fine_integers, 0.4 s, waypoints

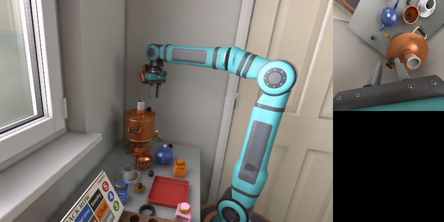R 572 2 310, 0 -1 -100, 19 98 -1, 34. Camera -66 806 558, 54 -79 -30, -81 -58 8
57200,186,31029,2921,31234,-87,3373

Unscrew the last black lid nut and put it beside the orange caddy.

60593,70,30846,3422,31200,-3,3372
